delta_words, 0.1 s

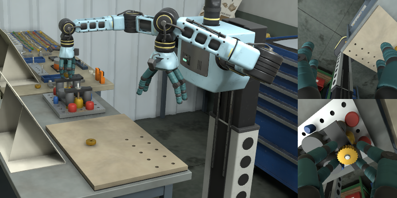R -342 701 2188, 0 100 0, 8 0 100, 32, tips 19 -24 131, 19 24 131, -19 24 131, -19 -24 131. L 63 496 1400, 0 100 0, -88 0 47, 112, tips 19 66 131, 19 -66 131, -19 -66 131, -19 66 131. Base. Camera 831, 2 35 94, 100 -5 0

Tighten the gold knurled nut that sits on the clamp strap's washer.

R right 0 ccw 37 close 1t500499500i500500500m500500500r500500500 L right 0 B500500500
